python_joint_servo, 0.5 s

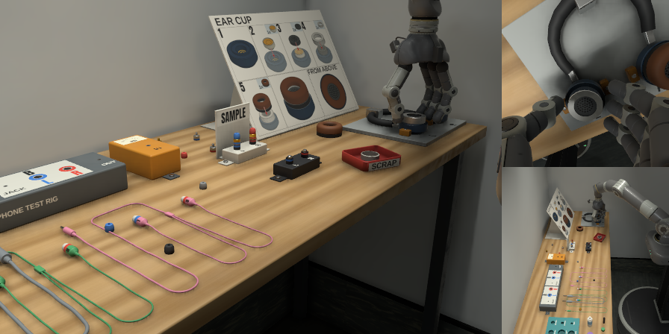R joints 37 63 -35 65 15 72 32, 456 -578 57, 0 0 -100, -58 -81 1, 60, tips 0 -43 176, 30 40 178, 0 41 178, -30 40 178. Torso joints 761. Camera 108 540 326, 55 -76 -34, -81 -59 0
arm.servo_j([0.652, 1.105, -0.612, 1.135, 0.267, 1.264, 0.558])
arm.gripper.move(0.060)
arm.move_thumb(0.000, -0.043, 0.176)
arm.move_index(0.030, 0.040, 0.178)
arm.move_middle(0.000, 0.041, 0.178)
arm.move_ring(-0.030, 0.040, 0.178)
torso.move(0.761)

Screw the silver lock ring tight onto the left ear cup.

arm.servo_j([0.778, 1.043, -0.359, 1.143, 0.041, 1.188, -0.361])
